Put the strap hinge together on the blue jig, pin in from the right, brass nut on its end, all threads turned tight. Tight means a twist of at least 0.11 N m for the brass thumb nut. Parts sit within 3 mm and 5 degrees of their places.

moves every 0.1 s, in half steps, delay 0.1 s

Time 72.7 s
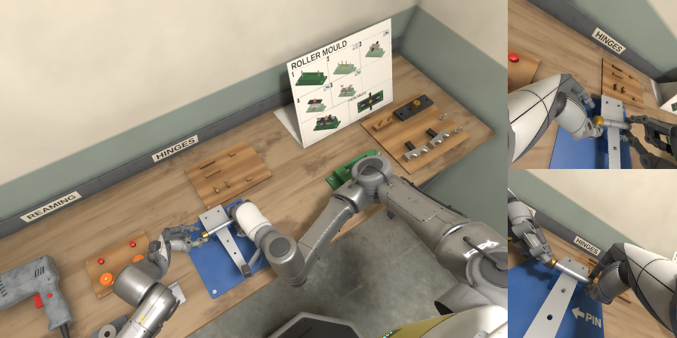C560 R489718328470590531454458578003t516537633i518564635m507549567r489546560e585691348 L465721318582542538556452433026t513480635i517424635m507453580r489456571e421667196

Rt503532486 L509516489t502491499
Rt503532485 L510512485t502491499
Rt503532485 Lt501493499
Rt503532486 Lt500499500
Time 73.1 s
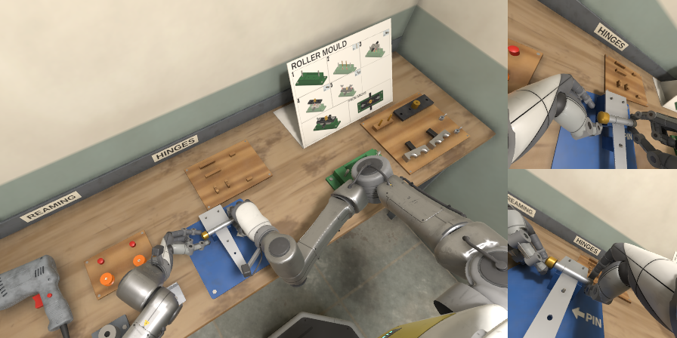C560 R489718328470590531454458578003t516537633i518564635m507549567r489546560e585691348 L466724316582542538556452433019t515473634i517424635m507453580r489456571e422670195

Rt503532486 Lt500503500
Rt503532486
Rt503532486 L504484499e494484505
Rt503532486 L507460496
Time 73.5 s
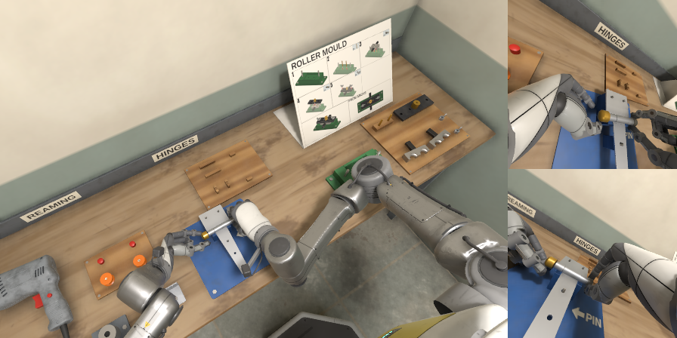C560 R489718328470590531454458578003t516537633i518564635m507549567r489546560e585691348 L466724316582542538556452433020t515474634i517424635m507453580r489456571e422670194

Rt503532486 L501452507
Rt503532486 L488464528
Rt503532485 L482486533
Rt503532485 L492506518
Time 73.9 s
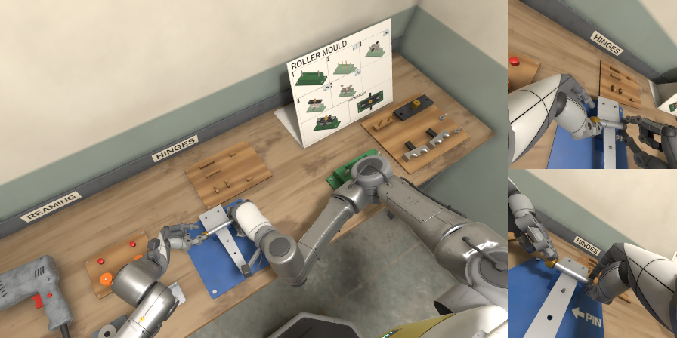C560 R489718328470590531454458578003t516537633i518564635m507549567r489546560e585692348 L464716319582542538556452433020t514475634i517424635m507453580r489456571e420664196

Rt503532486 L503514497
Rt503532486 L510510485
Rt503532486 L512514483t500499501
Rt504532486 L510520488
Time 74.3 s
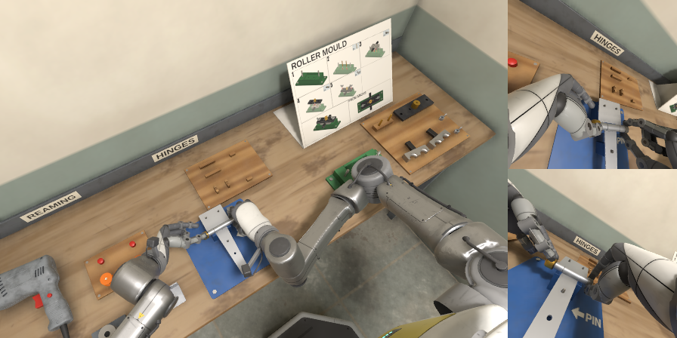C560 R489718328470590531454458578003t516537633i518564635m507549567r489546560e585692348 L465718319582542538556452433022t514476634i517424635m507453580r489456571e420665198

Rt504532486 L507522493
Rt504532486 L501522499t501495499
Rt504532486 L503518497t501493499
Rt504532486 L509516489t502492499
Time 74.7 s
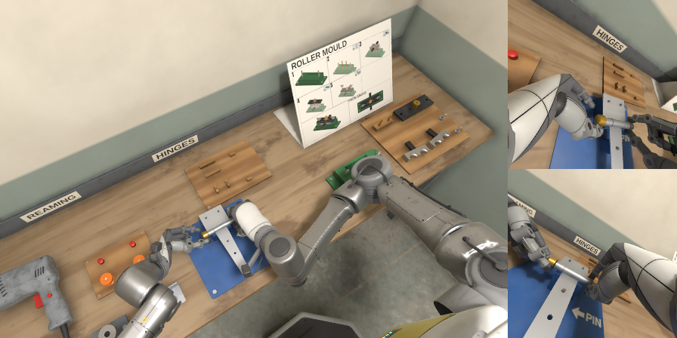C560 R489718328470590531454458578003t516537633i518564635m507549567r489546560e585692348 L465722318582542538556452433026t513480635i517424635m507453580r489456571e421668197

Rt504532486 L510496485t502491499
Rt504532486 L510464488
Rt504532486 L501452504t500499500
Rt504532486 L488464528t500501500
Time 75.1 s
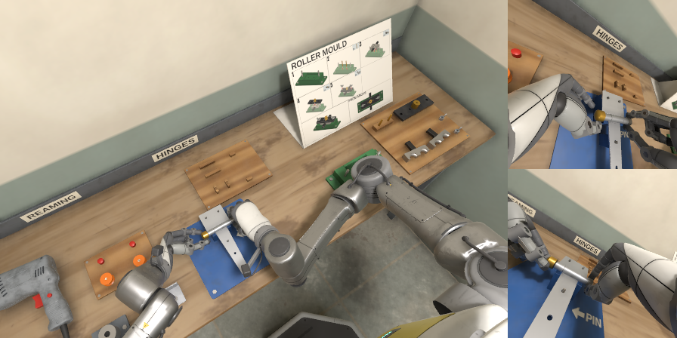C560 R489718328470590531454458578003t516537633i518564635m507549567r489546560e585692348 L467719316582542538556452433017t515472634i517424635m507453580r489456571e421668194

Rt504532486 L482486533t500503500
Rt504532486 L492506518
Rt504532486 L503514497
Rt504532486 L510512485e502504496
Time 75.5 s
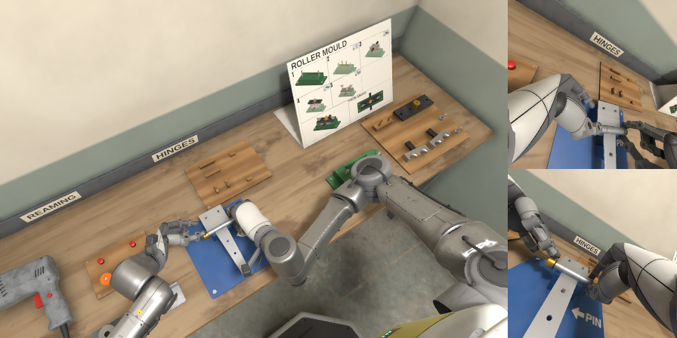C560 R489718329470590531454458578003t516537633i518564635m507549567r489546560e585692348 L464717321582542538556452432021t514475634i517424635m507453580r489456571e420665199

Rt504532486 L512514483e503510494
Rt504532486 L510518488e503514494
Rt504532486 L507522493
Rt504532486 L501522499t501495500
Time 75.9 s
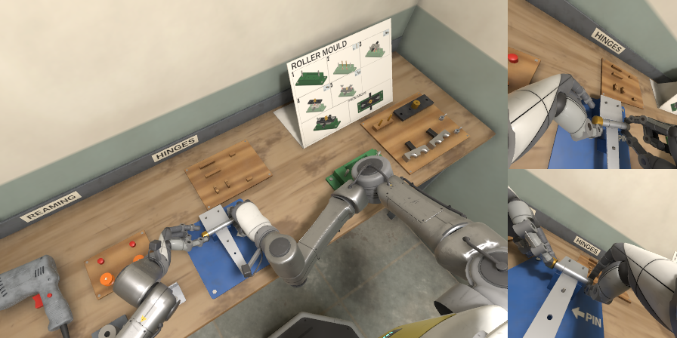C560 R489718328470590531454458578003t516537633i518564635m507549567r489546560e585692348 L465720318582542538556452433024t514479634i517424635m507453580r489456571e420666197

Rt504532486 L503520497
Rt504532485 L509516489t501492500
Rt504532485 L510496485t502491499
Rt504532486 L510464488
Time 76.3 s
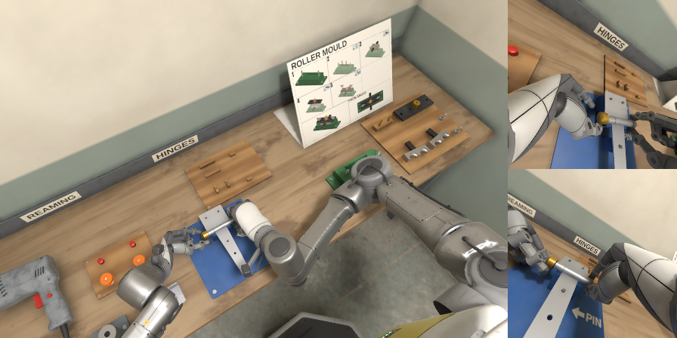C560 R489718328470590531454458578003t516537633i518564635m507549567r489546560e585692348 L466724317582542538556452433020t514475635i517424635m507453580r489456571e421669196

Rt504532486 L501452504t500500499
Rt504532486 L488464528t500502500
Rt504532486 L482486533
Rt504532486 L489506518t500502500
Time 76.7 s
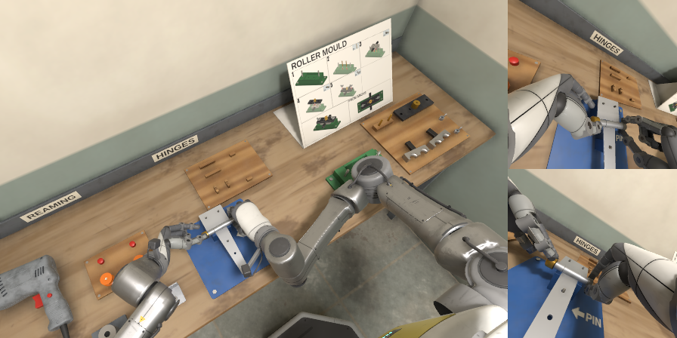C560 R489718328470590531454458578003t516537633i518564635m507549567r489546560e585692348 L465716320582542538556452433019t515473634i517424635m507453580r489456571e420665196

Rt504532486 L503514497
Rt504532486 L510512485
Rt504532486 L512514483t500499500
Rt504532486 L510518488t500498501
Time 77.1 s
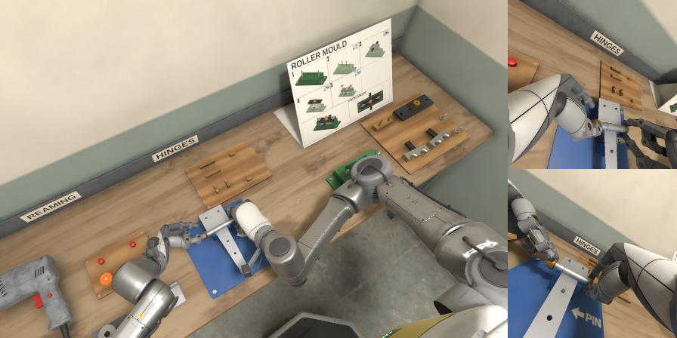C560 R489718328470590531454458578003t516537633i518564635m507549567r489546560e585692348 L465718319582542538556452433022t514477634i517424635m507453580r489456571e420665198

Rt504532486 L506522492
Rt504532486 L503524497t501495500
Rt504532486 L503520497t501493499
Rt504532486 L509516489t502491499
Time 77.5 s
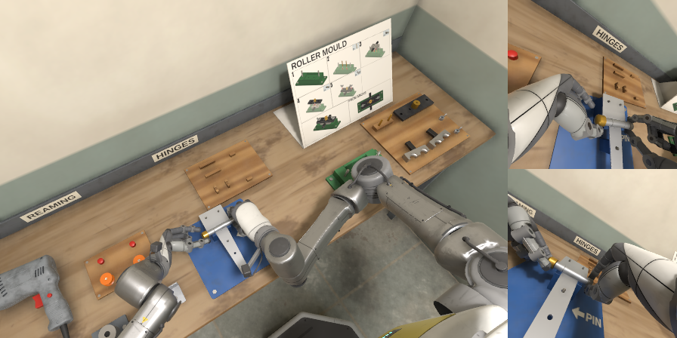C560 R489718328470590531454458578003t516537633i518564635m507549567r489546560e585692348 L465722318582542538556452433026t513480635i517424635m507453580r489456571e421668197

Rt504532486 L510496485
Rt504532486 L510466488t501493499
Rt504532486i505469485 L500452503t500499500
Rt504532486 L488464528t500501500e490466531
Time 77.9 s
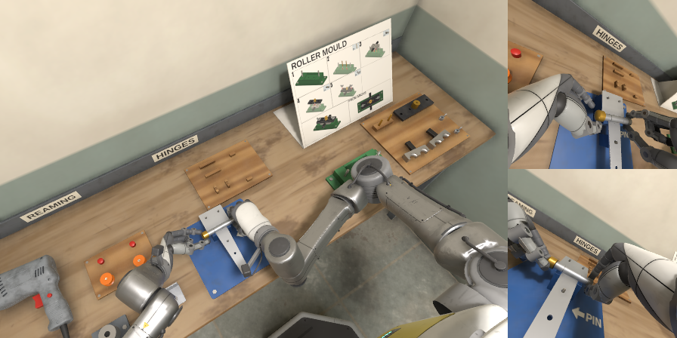C560 R489718328470590531454458578003t516537633i518564635m507549567r489546560e585692348 L467719316582542538556452433017t515471634i517424635m507453580r489456571e421668194

Rt504532485 L482486533t500503500e493476537
Rt504532485i505468484 L491506519e498494524
Rt504532485 L503514497t500502500
Rt504532485 L510512485
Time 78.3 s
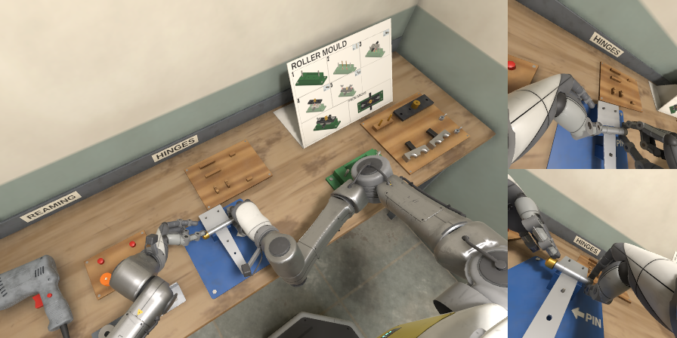C560 R489718329470590531454458578003t516537633i518564635m507549567r489546560e585692348 L464717321582542538556452432021t514475634i517424635m507453580r489456571e420664199

Rt504531486 L512514483
Rt504531486 L512520486
Rt504531486 L507522493
Rt504531486 L501522499t501495500
